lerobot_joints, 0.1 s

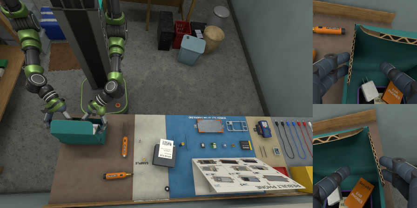R joints -12 -12 100 53 -36 62, 563 -96 158, 80 -2 -60, -12 -99 -12, 45, tips 0 -32 146, 12 30 146, -12 31 146. L joints -5 -3 91 65 -59 42, 592 63 159, 76 -26 -59, -24 -96 12, 46, tips 0 32 146, 12 -31 147, -12 -31 146. Torso joints 785. Base. Camera 819 251 958, -38 17 -91, 15 98 12
{"right_j1.pos": -11.5, "right_j2.pos": -11.8, "right_j3.pos": 99.8, "right_j4.pos": 52.8, "right_j5.pos": -35.8, "right_j6.pos": 61.5, "right_grip.pos": 36, "right_thumb_x.pos": 0.0, "right_thumb_y.pos": -31.5, "right_thumb_z.pos": 145.7, "right_index_x.pos": 11.5, "right_index_y.pos": 30.5, "right_index_z.pos": 146.4, "right_middle_x.pos": -11.5, "right_middle_y.pos": 30.8, "right_middle_z.pos": 146.1, "left_j1.pos": -5.0, "left_j2.pos": -3.1, "left_j3.pos": 91.5, "left_j4.pos": 65.1, "left_j5.pos": -59.4, "left_j6.pos": 42.5, "left_grip.pos": 36, "left_thumb_x.pos": 0.0, "left_thumb_y.pos": 32.0, "left_thumb_z.pos": 145.9, "left_index_x.pos": 11.5, "left_index_y.pos": -30.7, "left_index_z.pos": 146.6, "left_middle_x.pos": -11.5, "left_middle_y.pos": -31.0, "left_middle_z.pos": 146.1, "t1.pos": 785.4, "forward.pos": 0.0, "left.pos": 0.0, "turn_left.pos": 0.0}

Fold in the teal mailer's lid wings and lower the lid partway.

{"right_j1.pos": -4.0, "right_j2.pos": -10.9, "right_j3.pos": 97.3, "right_j4.pos": 69.3, "right_j5.pos": -47.9, "right_j6.pos": 47.5, "right_grip.pos": 34, "right_thumb_x.pos": 0.0, "right_thumb_y.pos": -31.8, "right_thumb_z.pos": 145.7, "right_index_x.pos": 11.5, "right_index_y.pos": 30.5, "right_index_z.pos": 147.1, "right_middle_x.pos": -11.5, "right_middle_y.pos": 26.1, "right_middle_z.pos": 146.2, "left_j1.pos": 0.3, "left_j2.pos": 0.5, "left_j3.pos": 85.9, "left_j4.pos": 72.3, "left_j5.pos": -71.6, "left_j6.pos": 38.0, "left_grip.pos": 34, "left_thumb_x.pos": 0.0, "left_thumb_y.pos": 31.3, "left_thumb_z.pos": 145.9, "left_index_x.pos": 11.5, "left_index_y.pos": -31.3, "left_index_z.pos": 146.6, "left_middle_x.pos": -11.5, "left_middle_y.pos": -27.2, "left_middle_z.pos": 145.6, "t1.pos": 785.3, "forward.pos": 0.0, "left.pos": 0.1, "turn_left.pos": 0.0}
